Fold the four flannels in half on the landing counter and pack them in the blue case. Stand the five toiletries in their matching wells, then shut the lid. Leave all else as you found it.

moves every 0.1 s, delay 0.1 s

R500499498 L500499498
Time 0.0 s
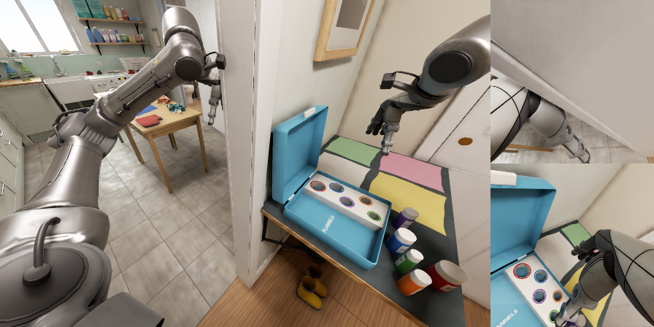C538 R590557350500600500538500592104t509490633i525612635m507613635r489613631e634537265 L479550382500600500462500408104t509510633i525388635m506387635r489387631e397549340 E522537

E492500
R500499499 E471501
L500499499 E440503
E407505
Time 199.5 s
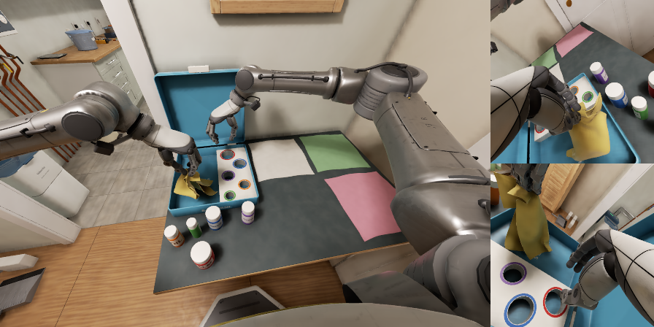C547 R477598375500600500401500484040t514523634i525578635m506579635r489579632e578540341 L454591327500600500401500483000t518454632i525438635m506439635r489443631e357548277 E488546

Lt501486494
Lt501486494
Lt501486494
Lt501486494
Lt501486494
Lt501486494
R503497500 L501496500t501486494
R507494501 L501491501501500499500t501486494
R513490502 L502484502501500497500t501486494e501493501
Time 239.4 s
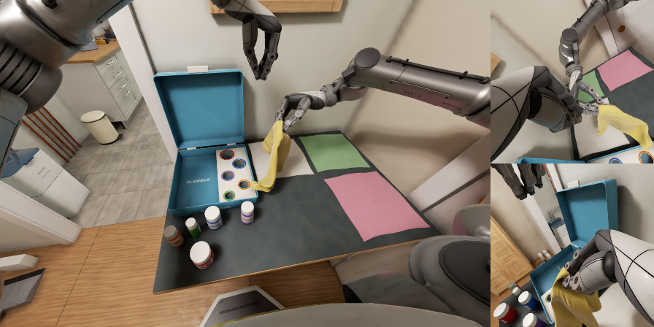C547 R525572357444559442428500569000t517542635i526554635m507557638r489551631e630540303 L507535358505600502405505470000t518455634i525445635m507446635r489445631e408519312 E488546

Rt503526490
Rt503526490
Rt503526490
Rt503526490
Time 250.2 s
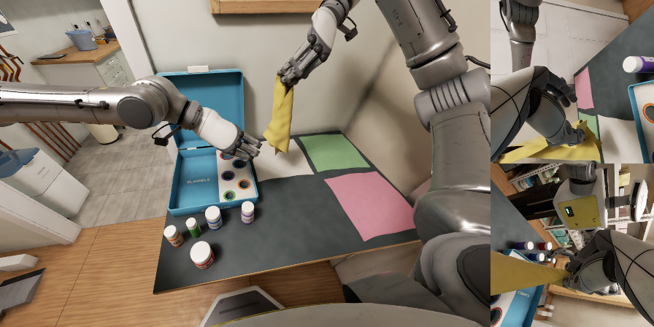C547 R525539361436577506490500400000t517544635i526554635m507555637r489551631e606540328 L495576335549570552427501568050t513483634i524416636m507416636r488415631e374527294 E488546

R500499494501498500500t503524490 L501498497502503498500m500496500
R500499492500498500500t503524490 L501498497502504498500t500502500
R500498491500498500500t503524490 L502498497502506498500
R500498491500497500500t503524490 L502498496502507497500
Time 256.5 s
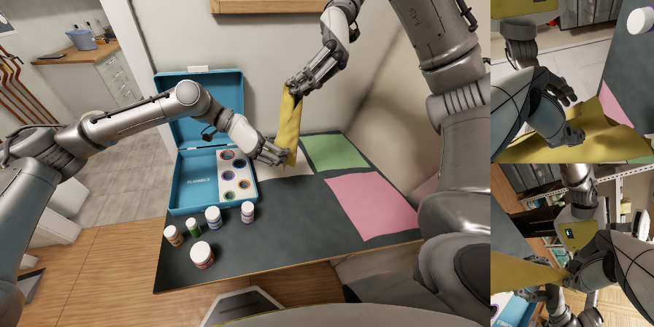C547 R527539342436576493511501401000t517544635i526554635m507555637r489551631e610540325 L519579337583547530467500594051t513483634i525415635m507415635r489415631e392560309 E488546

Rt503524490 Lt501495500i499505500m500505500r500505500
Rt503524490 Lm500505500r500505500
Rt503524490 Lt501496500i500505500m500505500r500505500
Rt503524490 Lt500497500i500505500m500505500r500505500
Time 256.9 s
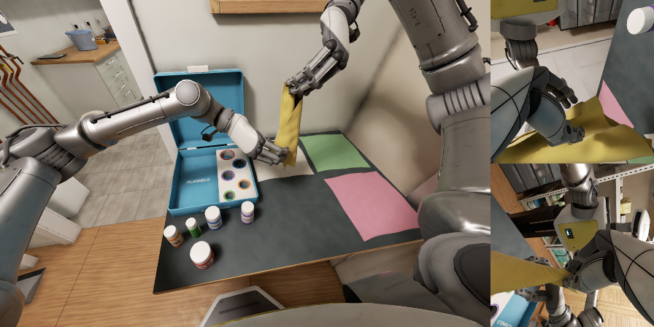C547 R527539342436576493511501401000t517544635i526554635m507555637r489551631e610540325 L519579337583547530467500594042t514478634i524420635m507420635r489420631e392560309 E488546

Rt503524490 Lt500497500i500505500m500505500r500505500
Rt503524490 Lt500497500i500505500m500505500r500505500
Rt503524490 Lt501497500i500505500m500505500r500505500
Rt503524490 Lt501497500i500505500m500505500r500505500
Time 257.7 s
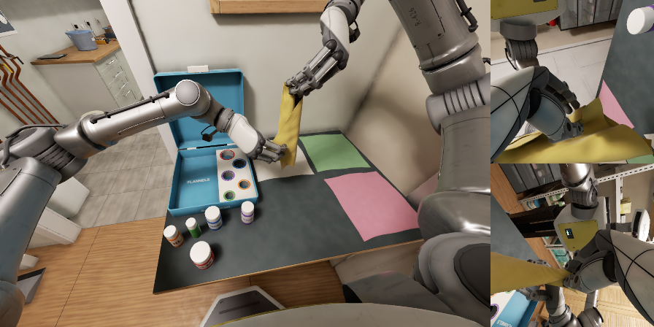C547 R527539342436576493511501401000t517544635i526554635m507555637r489551631e610540325 L519579337583547530467500594022t515471634i525433635m507433636r489433631e392560309 E488546

Rt503524490 Lt501496500i500505500m500505500r500505500
Rt503524490 Lt501496501i500505500m500506500r500505500
Rt503524490 Lt501496501i500505500m500506500r500506500
Rt503524490 Lt501495500i500505500m500506500r500506500
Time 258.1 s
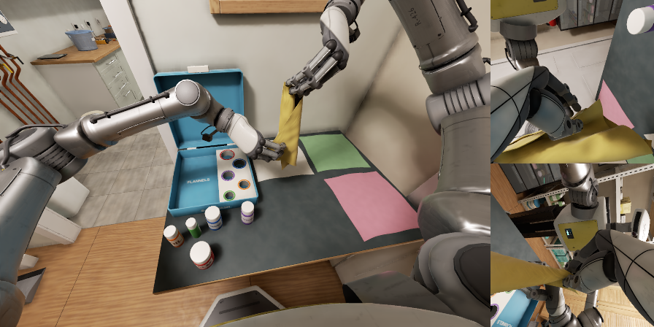C547 R527539342436576493511501401000t517544635i526554635m507555637r489551631e610540325 L519579337583547530467500594010t516466635i525439636m507440636r489439632e392560309 E488546

Rt503524490 Lt501494500i500506500m500506500r500506500
Rt503524490 Lt501494500i500506500m500506500r500506500
Rt503524490 Lt501494500i500506499
Rt503524490 Lt501494500
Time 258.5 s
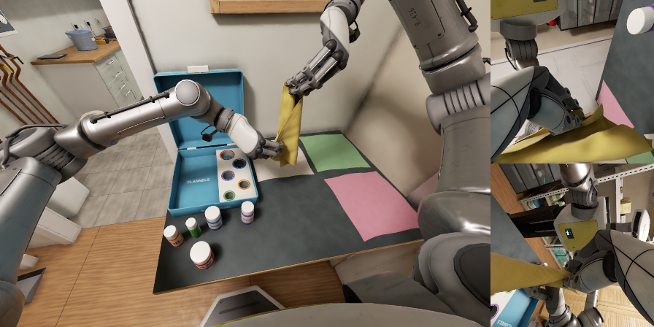C547 R527539342436576493511501401000t517544635i526554635m507555637r489551631e610540325 L519579337583547530467500594000t517460635i525445636m507447636r489447632e392560309 E488546

Rt503524490 Lt501492499
Rt503524490 Lt501491498i499504499m500504498
Rt503524490 Lt502483494i497509496m499507496
Rt503524490 Lt503475490i496514494m499509495
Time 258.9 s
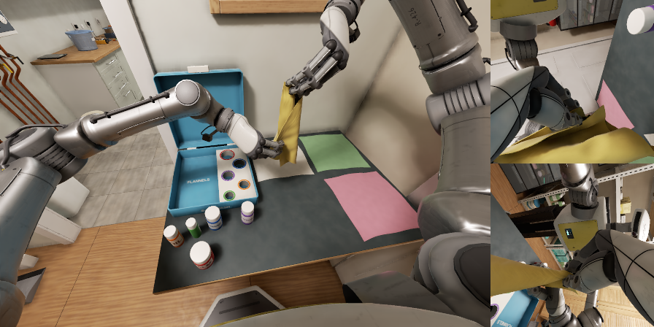C547 R527539342436576493511501401000t517544635i526554635m507555637r489551631e610540325 L519579337583547530467500594000t517459636i525446636m507446637r489448632e392560309 E488546

Rt503524490 Lt503474489i496514494
Rt503524490 Lt503474489
Rt503524490 Lt503474490
Rt503524490 Lt503474490
Rt503524490 Lt503474490
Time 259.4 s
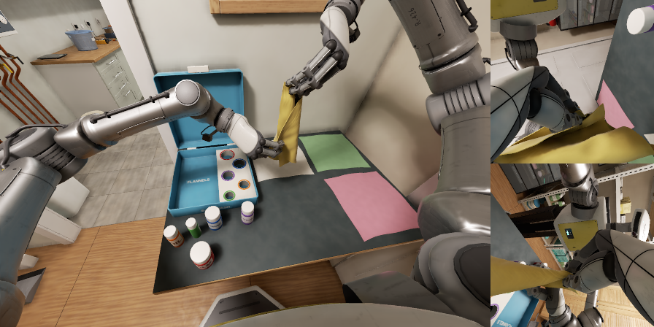C547 R527539342436576493511501401000t517544635i526554635m507555637r489551631e610540325 L519579337583547530467500594000t517459635i523447635m507448636r489448632e392560309 E488546

Rt503524490 Lt503474490
Rt503524490 Lt503474490
Rt503524490 Lt503474490
Rt503524490 Lt503474490
Rt503524490 Lt503474490
Rt503524490 Lt503474490
Rt503524490 Lt503474490
Rt503524490 Lt503474490
Rt503524490 Lt503474490
Rt503524490 Lt503474490
Rt503524490 Lt503474490
Rt503524490 Lt503474490
Rt503524490 Lt503474490
Rt503524490 Lt503474490
Rt503524490 Lt503474490
R499499499t503524490 Lt503474490
R499499501500502499500t503524490 L500499498499498501500t503474490
R499500503499504499500t503524490 L501499497497496502500t503474490
R499501505499506499500t503524490 L502498496496495502500t503474490
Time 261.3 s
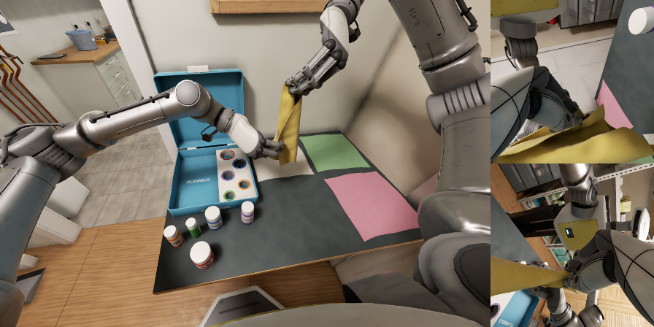C547 R527539343436577494509500400000t517544635i526554635m507555637r489551631e610540325 L519579337582548531464501593000t517459635i523447635m507448636r489448632e392559309 E488546

R500501507499508498500t503524490 L503498496495494503500t503474490
R500501508499509498500t503524490 L503498497494493503500t503474490
R499502509498510498500t503524490 L503497497493492504500t503474490
R499503509498510498500t503524490 L503497496493491504500t503474490
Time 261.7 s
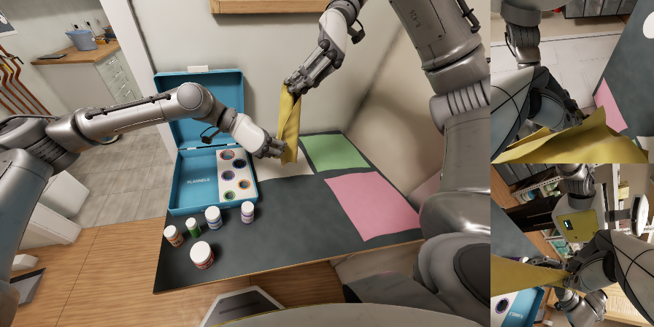C547 R527540347438578500497498400000t517544635i526554635m507555637r489551631e611540324 L520579336576555534455507589000t517459635i522447635m507448636r489448632e392554310 E488546

R499503509499510497500t503524490 L503497497494491504500t503474490e502476501
R499502509499510497500t503524490 L504497497494492504500t503474490
R499502509499510498500t503524490 L504497497493492504500t503474490
R500503509498511498500t503524490 L504497497493492503500t503474490
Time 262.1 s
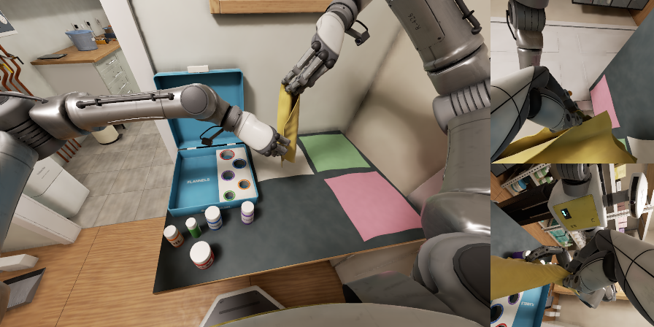C547 R527541352442581507482496402000t517544635i526554635m507555637r489551631e612540323 L522578336568563537443512582000t517459635i522447635m507449636r489448632e393543310 E488546

R500503509498511498500t503524490e504497496 L504497498494491503500t503474490
R499503509499510498500t503524490 L504496498494491504500t503474490
R499503508499510498500t503524490 L503495498494492504500t503474490
R499504508499510498500t503524490 L503496498493492504500t503474490
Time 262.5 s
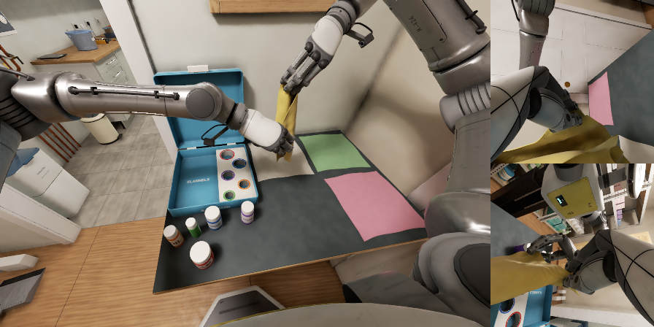C547 R527543357446583514466494406000t517544635i526554635m507555637r489551631e614538321 L524577335559571539432517572000t517459635i522447635m507449636r489448632e396531310 E488546

R499504509499510498500t503524490 L504496498493491504500t503474490e514468498
R499504509498510498500t503524490 L505495498494491504500t503474490e516466497
R499504508498510497500t503524490 L505495498494492504500t503474490e516469496
R498505507499510498500t503524490 L504496498493492504500t503474490e516473496
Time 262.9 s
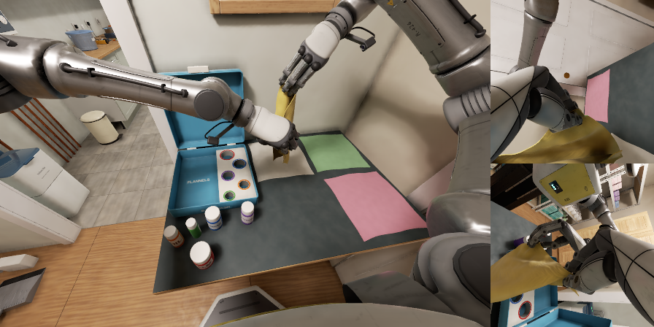C547 R527546362452585519452492413000t517544635i526554635m507555637r489551631e615538320 L525577335549578538423519560000t517459635i522447635m507449636r489448632e401517309 E488546

R498505508499511498500t503524490i496488495 L504495499493491504500t503474490
R499505508499511498500t503524490 L504495499494491504500t503474490
R499504508499510498500t503524490 L504495499494492504500t503474490
R499504508499510498500t503524490 L504494499493492504500t503474490
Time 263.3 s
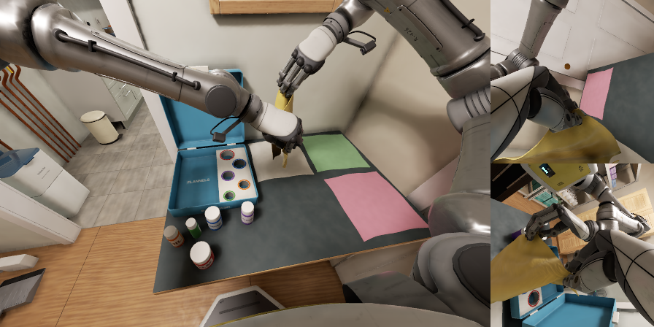C547 R527549366458587524438492422000t517544635i526554635m507555637r489551631e616538319 L527575336539585535414520548000t517459635i522447635m507449636r489448632e409503306 E488546

R498505508498510497500t503524490 L504494500493491504500t503474490
R498506508498510497500t503524490 L504494500494491504500t503474490
R499506507499510498500t503524490 L504494500494492504500t503474490
R499505506499510498500t503524490 L504495500493492504500t503474490
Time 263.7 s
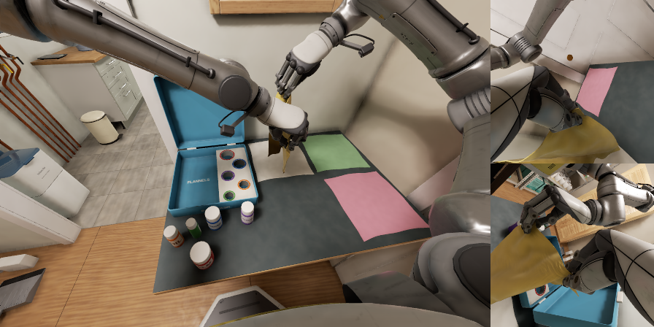C547 R527552371466590527427493432000t517544635i526555635m507555637r489551631e616538319 L529573336530591530408519534000t517459635i522447635m507449636r489448632e417494302 E488546

R499505507499510498500t503524490 L504494501494491504500t503474490
R498506507499510498500t503524490 L504494501494491504500t503474490
R498506507499510498500t503524490 L504494500493492504500t503474490
R499506507499510498500t503524490 L504494500493492504500t503474490
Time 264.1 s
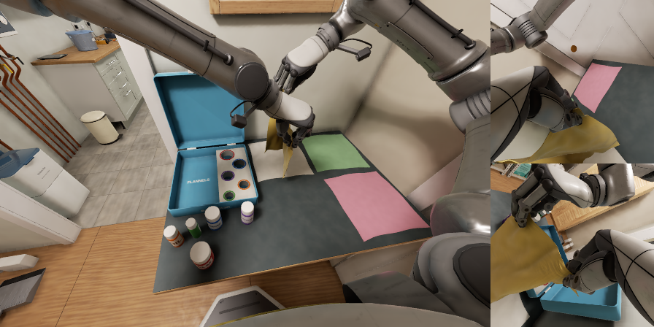C547 R527555375473592530417494445000t517544635i526555636m507555637r489551631e617538318 L530572337520595524403516520000t517459635i522447635m507449636r489448632e425487300 E488546

R499507507499510498500t503524490 L504493501494491504500t503474490
R499507506499510498500t503524490e500496499 L504493501494491504500t503474490
R499506505498510498500t503524490e499496500 L504493502494492504500t503474490
R498506506498511497500t503524490 L504494502494492504500t503475490
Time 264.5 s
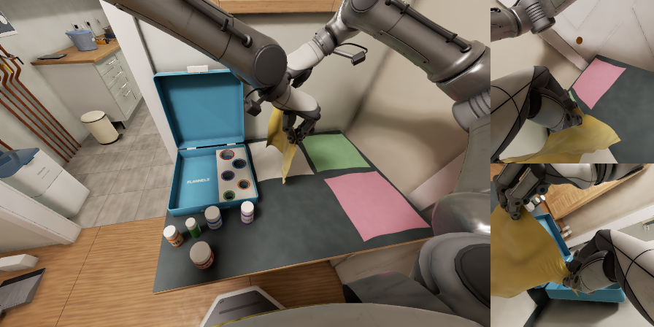C547 R528558378481593531409495458000t517544635i526555636m507555637r489551631e617536318 L532569337512598516401511506000t517458635i522446635m507449636r489448632e431483297 E488546

R497507506499510497500t503524490 L504493503493491504500t503475490
R498507506499510498500t503524490 L503493504493491503500t503475490
R499507505499510498500t503524490 L504493503494492503500t503475490e508503504
R499506504499509498500t503524490 L503494502495493503500t503475490e507504505
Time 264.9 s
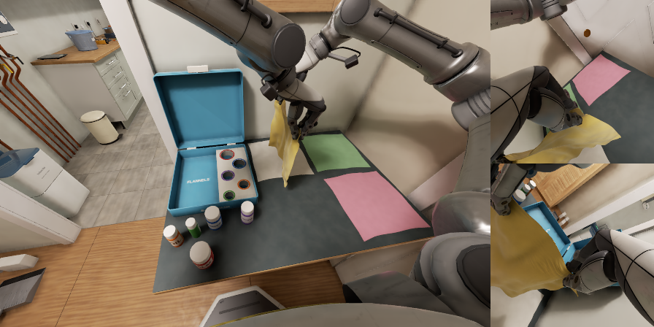C547 R528562382489595531404498473000t517544635i526555636m507555637r489551631e617536318 L534566339505600506400505492000t517458635i522446635m507449636r489448632e436482296 E488546

R499505503499507499500t503524490 L502495501496494503500t503475490e506505505
R499503502500505499500t503524490 L501496501497496502500t503475490e504506505
R499501501500503499500t503524490 L501497500498497501500t503475490e502506505
R499500499t503524490 Lt503475490
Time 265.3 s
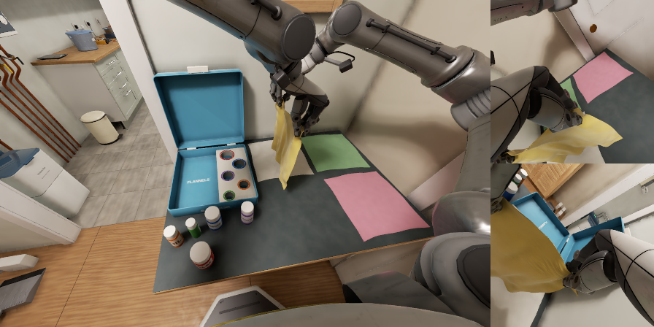C547 R528564384494595530402500482000t517544635i526555636m507555637r489551631e617536318 L535565340500600500401500484000t517458635i522446635m507449636r489448632e438483297 E488546

Rt503524490 L499499499500500500500t503475490
Rt503524490 Lt503475490
Rt503524490 Lt503475490
Rt503524490 Lt503475490
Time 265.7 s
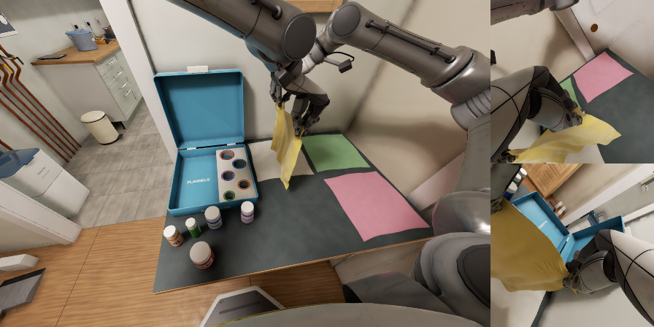C547 R528565384494595530402500483000t517544635i526555636m507555637r489551631e617536318 L535565340500600500401500483000t517458635i522446635m507449636r489448632e438483298 E488546

Rt503524490 Lt503475490
Rt503524490 Lt503475490
Rt503524490 Lt503475490
Rt503524490 Lt503475490
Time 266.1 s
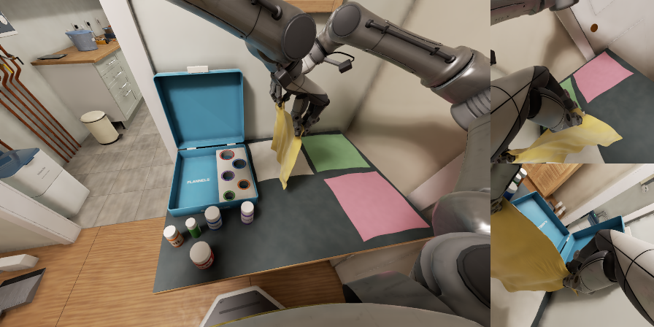C547 R528565384494595530402500483000t517544635i526555636m507555637r489551631e617536318 L535565340500600500401500483000t517458635i522446635m507449636r489448632e438483298 E488546

Rt503524490 Lt503475490
Rt503524490 Lt503475490
Rt503524490 Lt503475490
Rt503524490 Lt503475490
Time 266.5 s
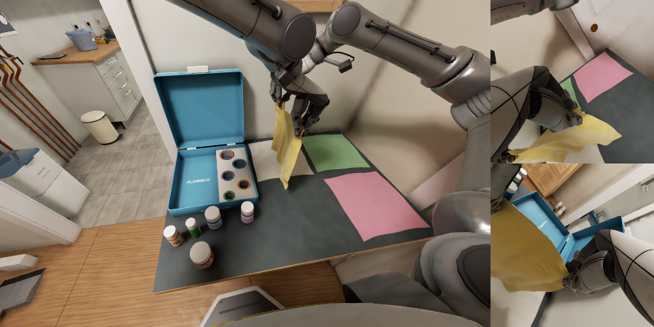C547 R528565384494595530402500483000t517544635i526555636m507555637r489551631e617536318 L535565340500600500401500483000t517458635i522446635m507449636r489448632e438483298 E488546

Rt503524490 Lt503475490
Rt503524490 Lt503475490
Rt503524490 Lt503475490
Rt503524490 Lt503475490
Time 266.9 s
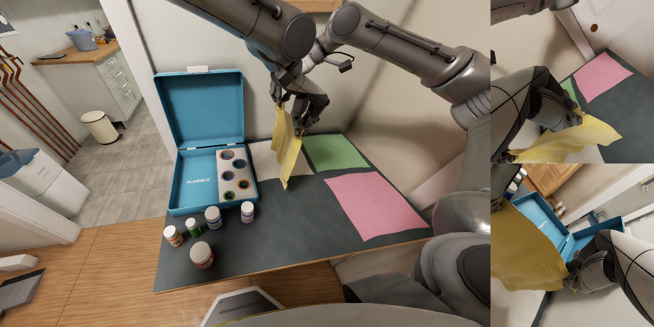C547 R528565384494595530402500483000t517544635i526555636m507555637r489551631e617536318 L535565340500600500401500483000t517458635i522446635m507449636r489448632e438483298 E488546

Rt503524490 Lt503475490
Rt503524490 Lt503475490
Rt503524490 Lt503475490
Rt503524490 Lt503475490
R496499499t503524490 L497499498t503475490
R493499498t503524490 L493499498t503475490
R489498498t503524490 L488499498t503475490
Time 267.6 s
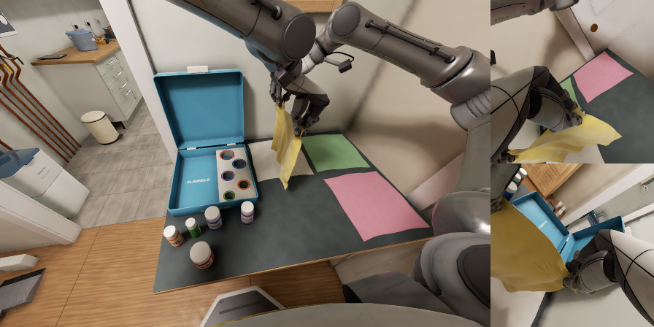C547 R527565384494595530402500483000t517544635i526555636m507555637r489551631e616536318 L535565340500600500401500483000t517458635i522446635m507449636r489448632e438483298 E488546

R485498498t503524490 L484499498t503475490
R481499497499501500500t503524490 L481499497t503475490
R478500497t503524490 L479499497t503475490e485499498
R477499497t503524490 L478499497t503475490
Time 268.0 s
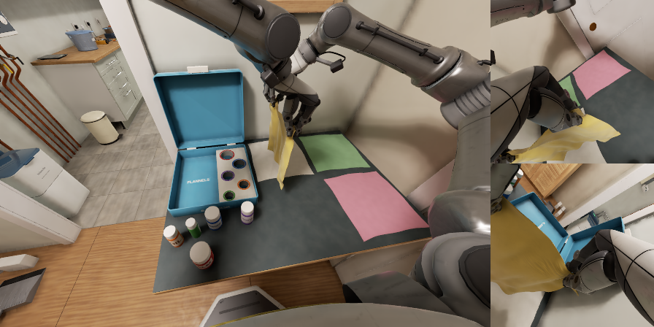C547 R522565383495595529401500483000t517544635i526555636m507555637r489551631e613536321 L529565340500600500401500483000t517458635i522446635m507449636r489448632e432483297 E488546

R477499496t503524490 L478499496t503475490
R478500496500500500500t503524490 L478499496t503475490
R478500496t503524490 L478499496t503475490
R478499497499500500500t503524490 L478499496t503475490
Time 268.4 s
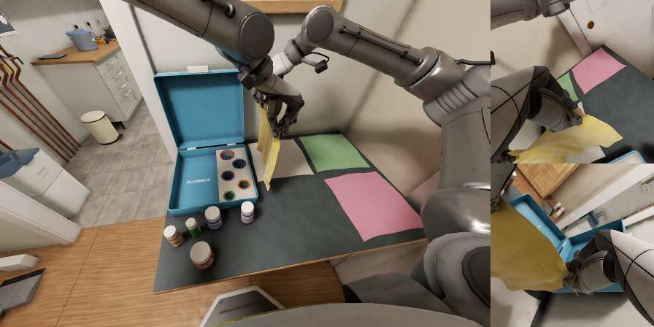C547 R512565382495596529401500484000t517544635i526555636m507555637r489551631e608537326 L519565339500600500401500483000t517458635i522446635m507449636r489448632e424482295 E488546

R478499496t503524490 L478500496t503475490e484502496
R478500496t503524490 L478500496t503475490e484501496
R479500496500500500500t503524490 L479499496t503475490
R479500495t503524490 L479499496t503475490
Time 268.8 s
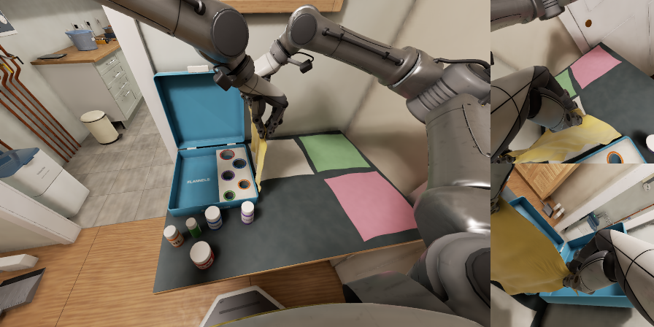C547 R503565381495596528401500484000t517544635i526555636m507555637r489551631e601537330 L510565338501600500401501483000t517458635i522446635m507449636r489448632e416481292 E488546

R478501495t503524490 L478500495t503475490
R478502495t503524490e484498508 L478501495t503475490
R479503495t503524490e484499508 L479503495t503475490
R480504495t503524490 L480505494t503475490
